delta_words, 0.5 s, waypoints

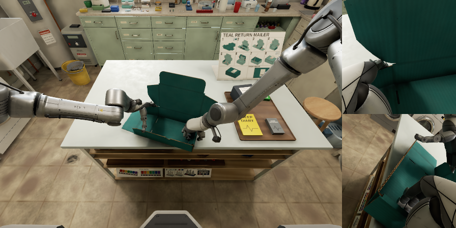R 115 621 364, 17 98 3, -93 15 33, 30, tips 15 31 133, 25 77 136, 7 78 135, -11 74 131. L -94 604 456, 44 84 -31, -22 -24 -95, 104, tips 6 40 114, 25 -142 112, 7 -143 113, -11 -143 108. Base. Head 0 50. Camera 1452, 0 77 64, 100 0 0

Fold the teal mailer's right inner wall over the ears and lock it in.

R right 2 down 3 near 1 tipaway 1 tipleft 2 close 2t500500500i500496499m500500500r500498500 L left 1 down 8 away 2 tipaway 2 tipright 1 close 1t501484511i499501500m500501500r500500501 B500500500
